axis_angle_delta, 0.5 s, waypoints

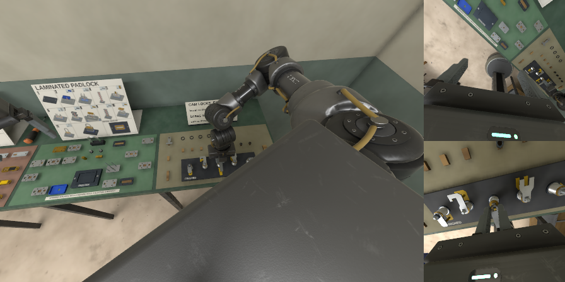R 340 -258 71, 0 0 -100, -47 -88 0, 17. L 549 228 406, 0 0 -100, 0 -100 0, 110. Head -36 58. Camera 106 -41 744, 43 -31 -85, -58 -81 0

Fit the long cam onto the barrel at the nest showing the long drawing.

right position: 0.0 0.0 -0.8; gripper: 0.9
left position: 0.0 0.0 0.0; rotation: -0.07 0.00 1.00 0.1
head: 0.1 0.0
